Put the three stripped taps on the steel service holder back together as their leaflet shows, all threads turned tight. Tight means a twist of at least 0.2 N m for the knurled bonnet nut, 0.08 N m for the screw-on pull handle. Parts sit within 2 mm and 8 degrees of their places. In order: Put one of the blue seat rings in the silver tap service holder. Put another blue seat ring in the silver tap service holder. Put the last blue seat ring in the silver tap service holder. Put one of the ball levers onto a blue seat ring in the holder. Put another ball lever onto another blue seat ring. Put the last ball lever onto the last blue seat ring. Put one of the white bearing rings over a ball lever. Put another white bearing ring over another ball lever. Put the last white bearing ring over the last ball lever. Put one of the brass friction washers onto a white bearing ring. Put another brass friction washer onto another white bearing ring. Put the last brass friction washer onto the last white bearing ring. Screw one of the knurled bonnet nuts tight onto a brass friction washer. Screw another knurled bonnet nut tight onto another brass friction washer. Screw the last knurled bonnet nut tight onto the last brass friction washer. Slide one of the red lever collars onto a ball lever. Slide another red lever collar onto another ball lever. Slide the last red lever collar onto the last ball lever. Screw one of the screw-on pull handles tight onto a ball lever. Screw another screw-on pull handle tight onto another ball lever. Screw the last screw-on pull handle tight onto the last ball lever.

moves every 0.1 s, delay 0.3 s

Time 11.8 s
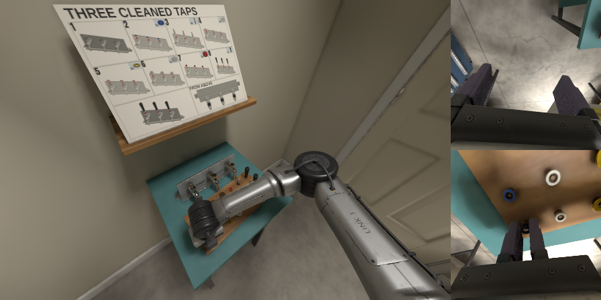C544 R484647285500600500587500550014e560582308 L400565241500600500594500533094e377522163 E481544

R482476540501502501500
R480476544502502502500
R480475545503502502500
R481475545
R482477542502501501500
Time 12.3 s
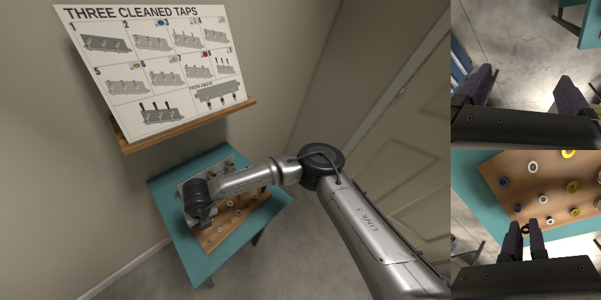C544 R477635300499600501588500548014e557575309 L400565241500600500594500533094e377522163 E481544

R484480536502502501500
R488486527
R492493518501501501500
R495497511
R497500506
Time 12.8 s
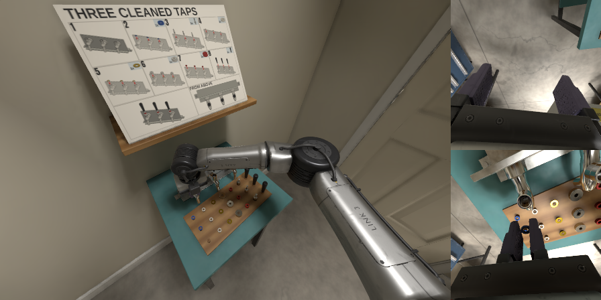C544 R468623320497600505589501545014e550570308 L400565241500600500594500533094e377522163 E481544

R498501503
R499502501
hold
R500501500
hold
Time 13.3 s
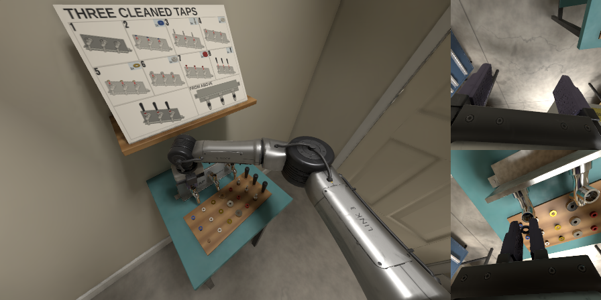C544 R466622325496600505590501544014e548570307 L400565241500600500594500533094e377522163 E481544

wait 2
R501501500497500498509
R502502501495500496500
R502505501496500497500
R501508500
R500511500
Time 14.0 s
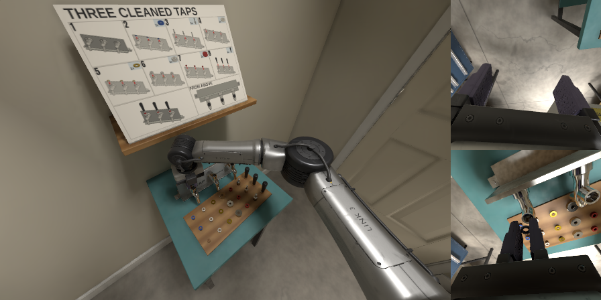C544 R466623325497600504590501544014e547571307 L400565241500600500594500533094e377522163 E481544

R500511500500500500509
R500509500
R500507500
R500505500
R500504500
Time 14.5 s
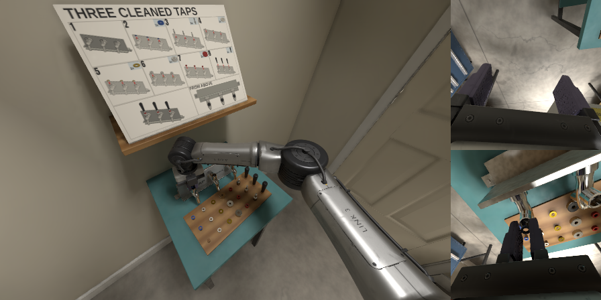C544 R466627325500600500590500544014e546574307 L400565241500600500594500533094e376522163 E481544

hold
R500502500
hold
hold
hold
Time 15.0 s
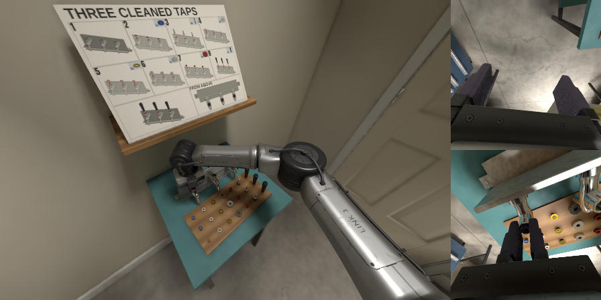C544 R466629325500600500590500544014e546575307 L400565241500600500594500533094e377522163 E481544

R500499500500500500514
hold
hold
hold
hold
hold
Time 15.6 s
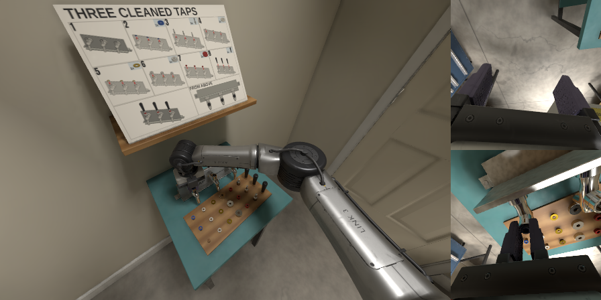C544 R466630325500600500590500544018e546575307 L400565241500600500594500533094e377522163 E481544

R501497499
R502492497
R504490494500499500500
R507495491
R511502483
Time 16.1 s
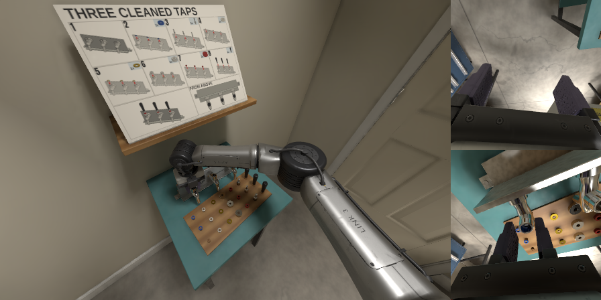C544 R467629325500600500590500544028e546575307 L400565241500600500594500533094e377522163 E481544

R514509473500499499500e517499502
R514518464500498499500e517503501
R510527459500497500500
R507532459
R505531462499498500500
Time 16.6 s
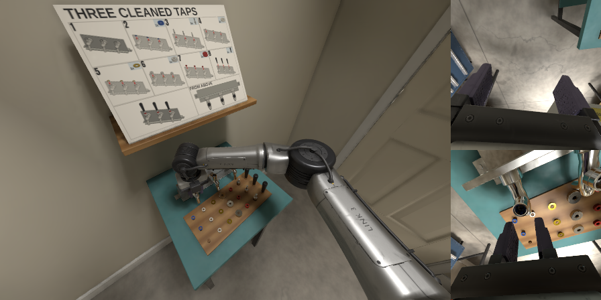C544 R472629316500600501589499546028e553573308 L400565241500600500594500533094e376522163 E481544

R504525470
R502518479
R501510487500499500500
R501506492
R500503497
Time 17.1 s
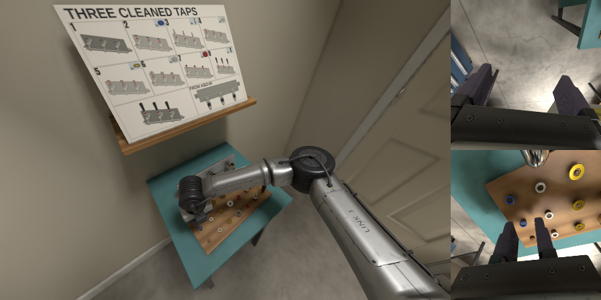C544 R475643298500600500587500549028e554581308 L400565241500600500594500533094e377522163 E481544

R500501499
R500500500
hold
hold
R500507500
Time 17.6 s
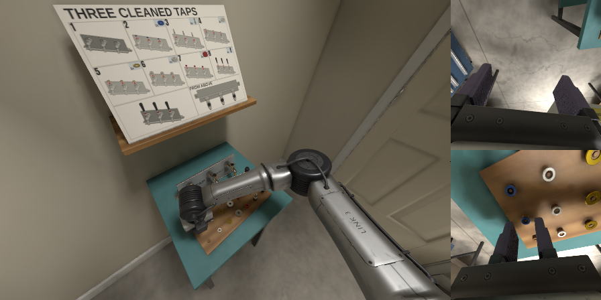C544 R475646295500600500587500550028e554582308 L400565241500600500594500533094e376522163 E481544

R500513500
R500514500
R500509500
R500506501
hold
R500501500
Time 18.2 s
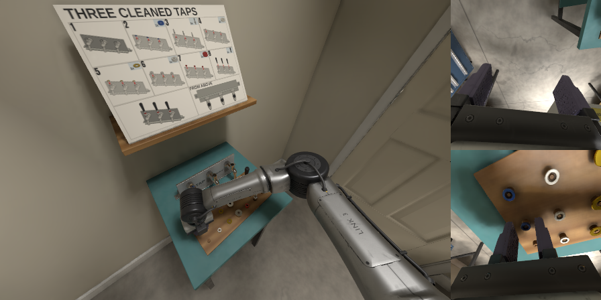C544 R475650295500600500587500550028e554585308 L400565241500600500594500533094e377522163 E481544

hold
hold
R500500500500500500496
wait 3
R500500500500500500496
hold
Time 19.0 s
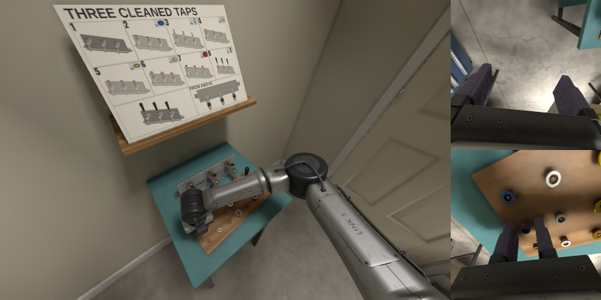C544 R475651295500600500587500550024e554585308 L400565241500600500594500533094e376522163 E481544

R500500500500500500496
hold
R500500500500500500496
hold
R500500500500500500496
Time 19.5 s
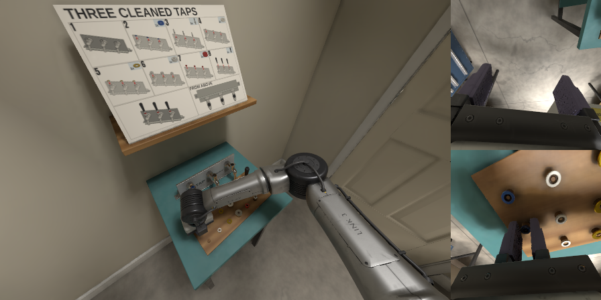C544 R475651295500600500587500550016e554585308 L400565241500600500594500533094e376522163 E481544

hold
R500495500
R500485500
R501478505
R503475513
R506476524500501501500
R509476536501502501500
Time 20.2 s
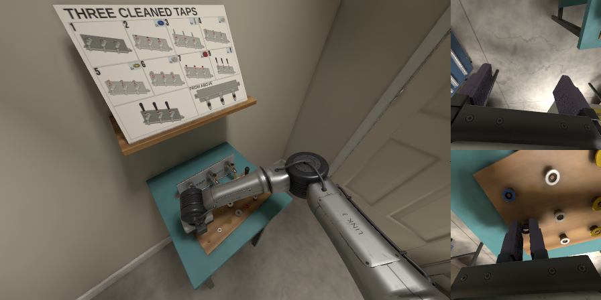C544 R475647295500600500587500550014e554582308 L400565241500600500594500533094e377522163 E481544

R512477545502502501500
R512476550502502501500
R512476550502502501500
R512475550502501502500
R512477547502501502500
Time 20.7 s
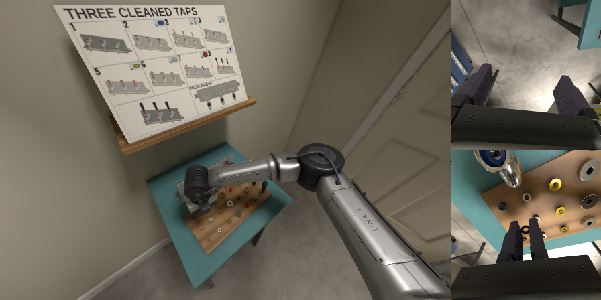C544 R479635311499600502588500548014e561575309 L400565241500600500594500533094e376522163 E481544

R511480541502502501500
R508485532
R505492523501501500500
R503497514
R502500507
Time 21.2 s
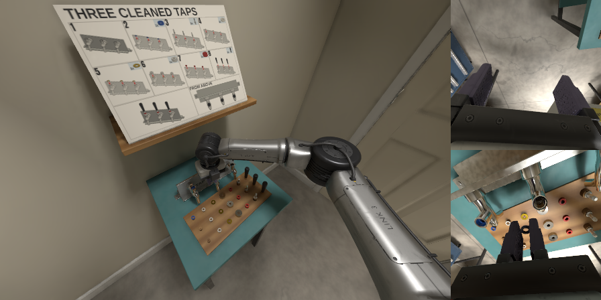C544 R485624335496600504589501545014e565571309 L400565241500600500594500533094e376522163 E481544

R501501503
R500502501
hold
R500501500
hold
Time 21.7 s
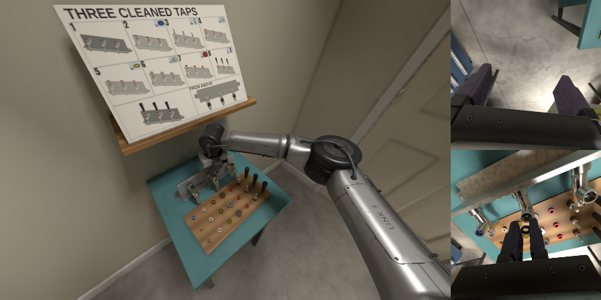C544 R486622340496600505589501545014e564571309 L400565241500600500594500533094e376522163 E481544

hold
R500503500497500498509
R500506500495500496500
R500510500496500497500
R500511500498500499500
R501511500
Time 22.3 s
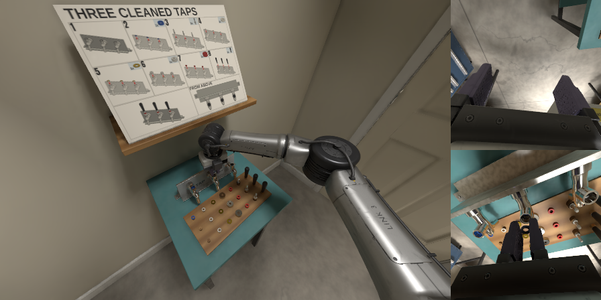C544 R486624340499600502589500545014e562572309 L400565241500600500594500533094e376522163 E481544

R500509500
R500507500500500500509
R500505500
R500503500e500498500
R500502500
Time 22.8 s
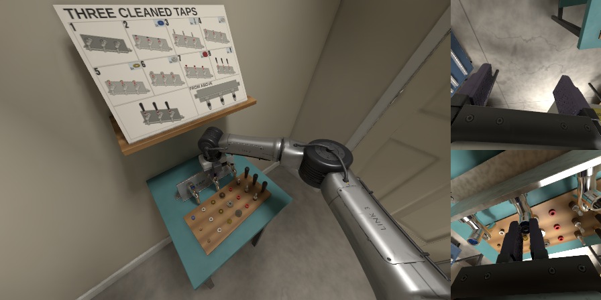C544 R486629340500600500589500545014e561574309 L400565241500600500594500533094e376522163 E481544

hold
hold
hold
R500500500500500500514
hold
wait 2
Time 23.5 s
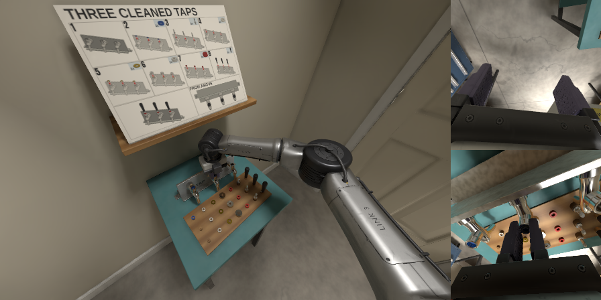C544 R486630340500600500589500545014e561574309 L400565241500600500594500533094e376522163 E481544

hold
hold
R500495499
R499486498
R495481492500499500500
R489485482
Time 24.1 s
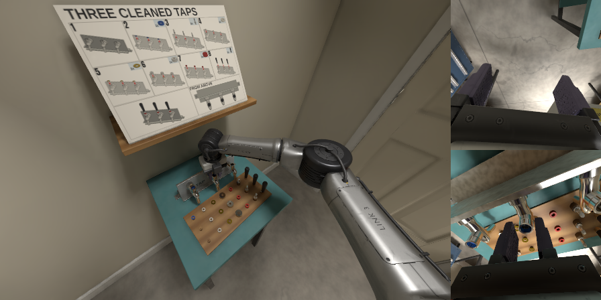C544 R486630340500600500589500545028e561574309 L400565241500600500594500533094e376522163 E481544

R483494469500499500500
R477503458500499500500
R473507452500498500500
R471509450
R473512453500499500500
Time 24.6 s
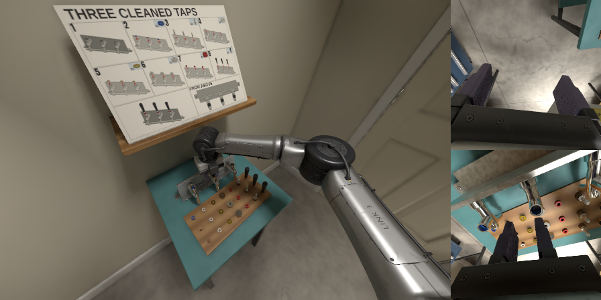C544 R481624331500600500589500546028e559571309 L400565241500600500594500533094e376522163 E481544

R477518458499499500500
R484527470499498500500
R490536482
R496536493500499500500
R499528498
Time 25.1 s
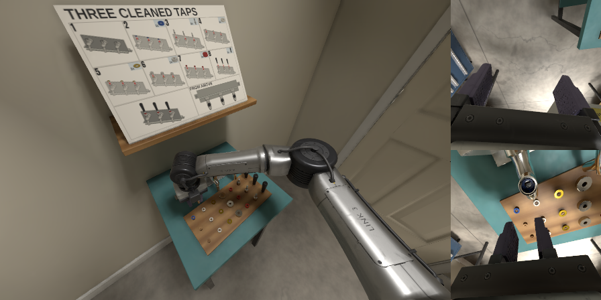C544 R468631308500600500588500548028e549575308 L400565241500600500594500533094e377522163 E481544

R501518500
R500511500
R500505500
hold
hold
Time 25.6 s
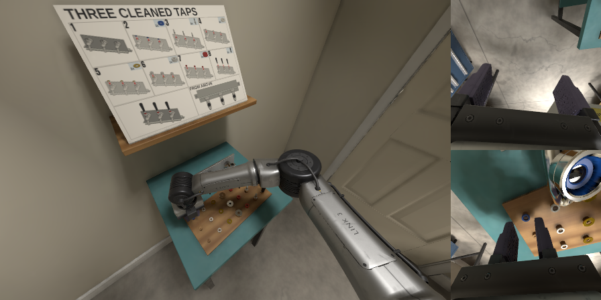C544 R467645304500600500587500549028e547582307 L400565241500600500594500533094e376522163 E481544

hold
R500507500
R500513500500499500500
R500514500
R500509500
R500505500
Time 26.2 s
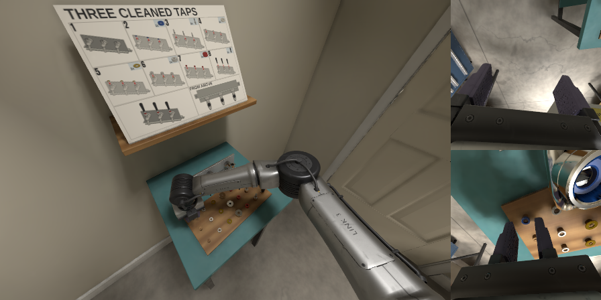C544 R467648305500600500587500549028e547584307 L400565241500600500594500533094e376522163 E481544

R500503500
hold
hold
hold
R500500500500500500496
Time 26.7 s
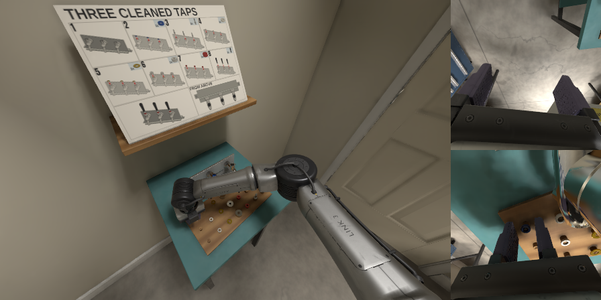C544 R467651304500600500587500550028e546586306 L400565241500600500594500533094e376522163 E481544

hold
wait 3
R500500500500500500496
hold
R500500500500500500496
hold
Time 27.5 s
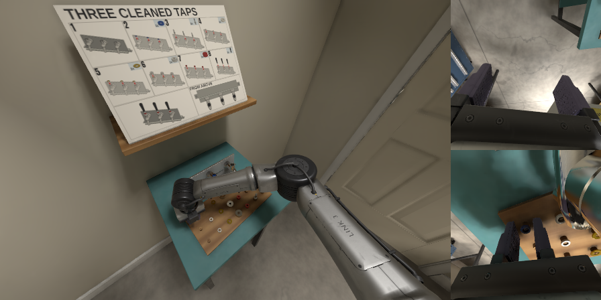C544 R467651304500600500587500550021e546586306 L400565241500600500594500533094e376522163 E481544

R500500500500500500496
hold
R500500500500500500496
hold
hold
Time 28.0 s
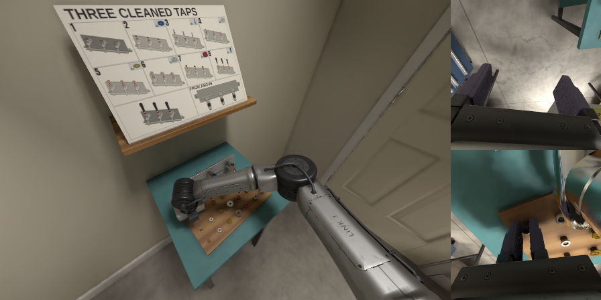C544 R467651304500600500587500550014e546586306 L400565241500600500594500533094e376522163 E481544

R500495500
R500486500e499490501
R501474502e502483502
R504464506e506478503
R510461513e514476504
R518463522500501500500
R525471531501502501500
R530480538
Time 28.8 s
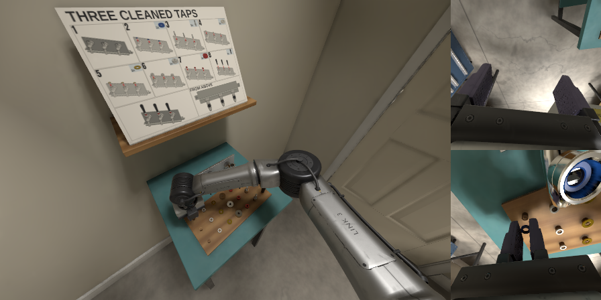C544 R468642311500600500587500549014e548580312 L400566247500600500595500532094e376522169 E481544

R532488542501501501500
R533491542502501501500
R533491542502502501500
R533491542
R532490542501502501500
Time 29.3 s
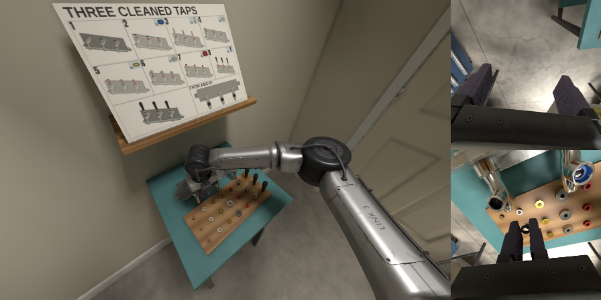C544 R482627324498600501588501548014e564571309 L400564241500600500594500533094e377522163 E481544

R532490542502502501500
R530491538
R526493532502501500500
R519496525
R513500517
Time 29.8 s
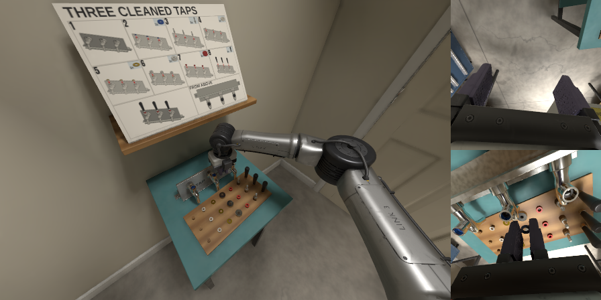C544 R497623343496600503589502546014e573570308 L400565241500600500594500533094e377522163 E481544

R507502510500500501500
R504502505
R502502502
hold
R500502500
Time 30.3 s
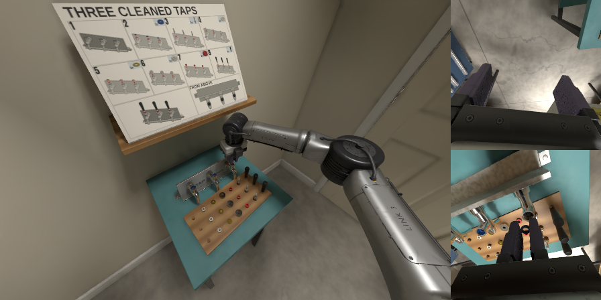C544 R506622355495600505589502545014e576570308 L400565241500600500594500533094e377522163 E481544

hold
hold
hold
R500503500497500497509
R500506499495500495500
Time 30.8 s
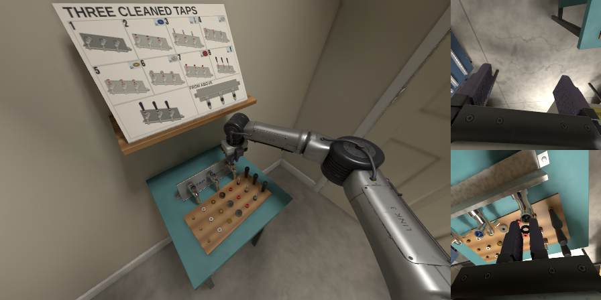C544 R506622356495600505589502545014e576571308 L400565241500600500594500533094e377522163 E481544

R499509499496500496500
R500510500
R501511500
R500510500
R500507500500500500509
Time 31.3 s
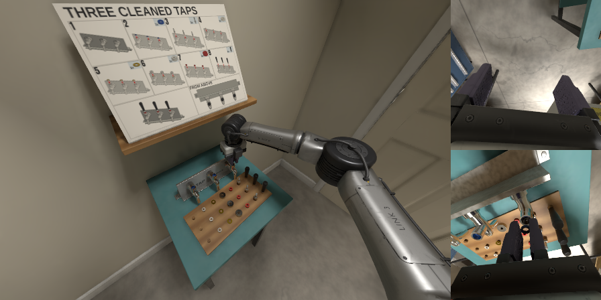C544 R506626355500600500589500545014e573572308 L400564241500600500594500533094e377522163 E481544

R500505500
hold
R500502500
hold
hold
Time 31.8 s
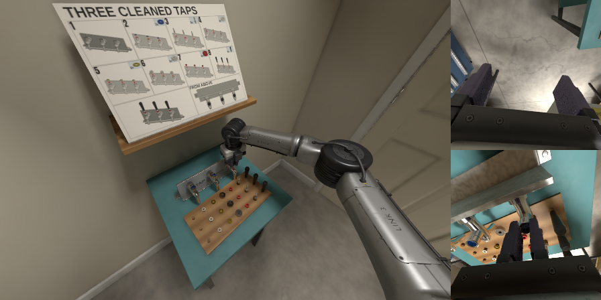C544 R506629355500600500589500545014e572574309 L400565241500600500594500533094e377522163 E481544

hold
R500500500500500500514
hold
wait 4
R501497499500501501500
R502491497501503501500
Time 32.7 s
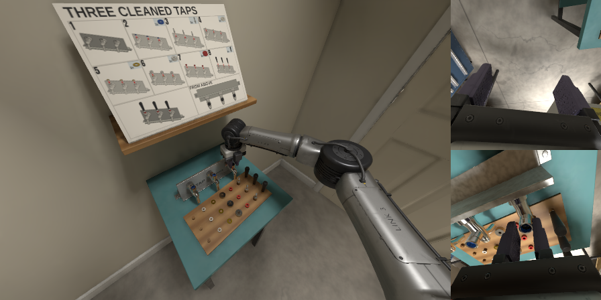C544 R506629355500600500589500545026e572574309 L400565241500600500594500533094e377522163 E481544

R507490491502504501500e514491499
R514494482502506500500e526491496
R523500472503508501500e539495493
R529506463503510501500e545498490
R532512459504512501500
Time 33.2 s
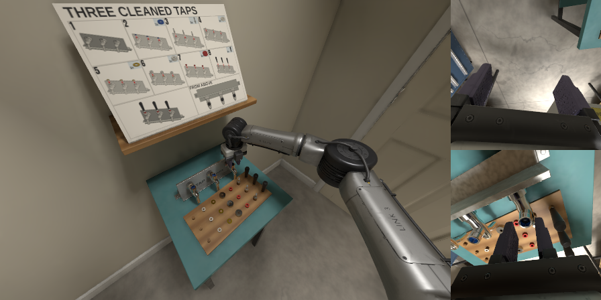C544 R508626353499600502591500541028e578571308 L400564241500600500594500533094e376521163 E481544

R531519459504512501500
R528524462504512501500
R525524465503511501500
R520520472503508501500
R514514481502506501500
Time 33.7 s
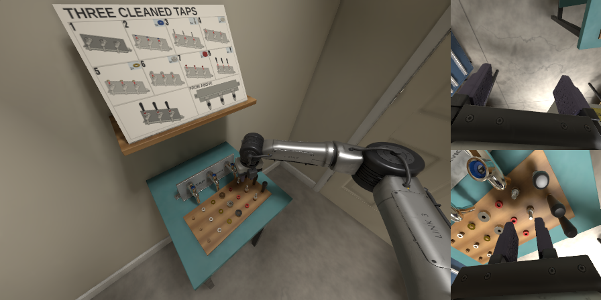C544 R523632334499600509597499523028e601573302 L400565241500600500594500533094e376522163 E481544

R508509489501504501500
R505504494
R503502497500501500500
hold
hold
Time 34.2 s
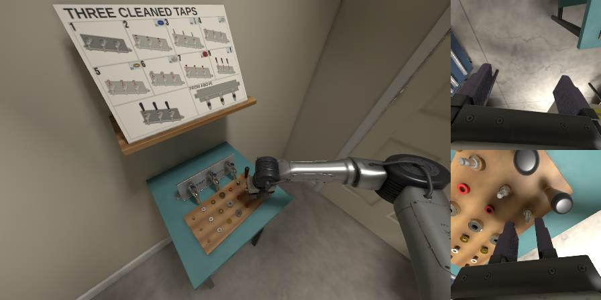C544 R531640323498599514599500511028e609577297 L400565241500600500594500533094e376522163 E481544

hold
R500508500
R500517500
R500524500
R500523500
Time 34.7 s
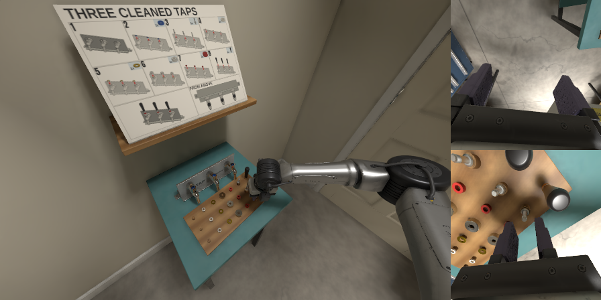C544 R531641323498599514599500510028e609577297 L400565241500600500594500533094e377522163 E481544

R500519500
R500512500
R500507500
R500504500
hold
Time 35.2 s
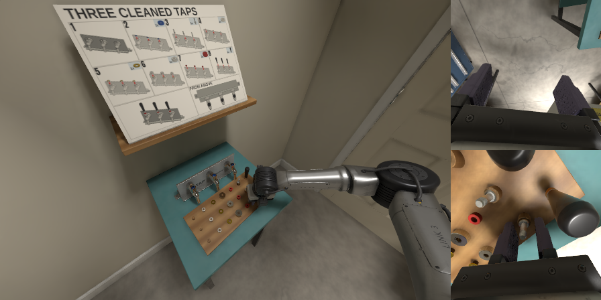C544 R531652323499599514599500510028e608582298 L400565241500600500594500533094e377522163 E481544

hold
hold
R500500501500500500472
hold
R500500500
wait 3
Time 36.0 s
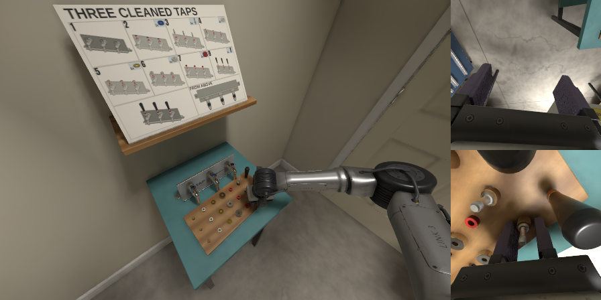C544 R531653323498599514599500510028e608583298 L400565241500600500594500533094e377522163 E481544

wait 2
R502500497
R506500493
R509500489e510496495
R510500487
R508500488
